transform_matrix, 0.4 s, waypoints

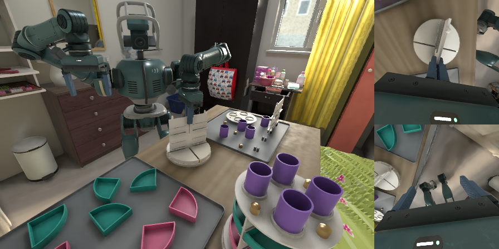R 429 -201 1068, -1 0 -100, -25 -97 0, 110. L 511 134 955, 1 -2 -100, -99 -15 -1, 4. Base. Camera 1072 -52 1240, -85 27 -46, 29 96 2
right matrix: 0.969 -0.249 -0.006 0.429 -0.249 -0.969 0.001 -0.201 -0.006 0.001 -1.000 1.068; gripper: 0.110
left matrix: 0.154 -0.988 0.008 0.511 -0.988 -0.154 -0.018 0.134 0.019 -0.005 -1.000 0.955; gripper: 0.004
base: 0.000 0.000 0.000

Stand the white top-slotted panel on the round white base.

right matrix: 0.969 -0.249 -0.006 0.429 -0.249 -0.969 0.001 -0.200 -0.006 0.001 -1.000 1.068
left matrix: 0.154 -0.988 0.003 0.511 -0.988 -0.154 -0.001 0.134 0.001 -0.003 -1.000 0.951; gripper: 0.020
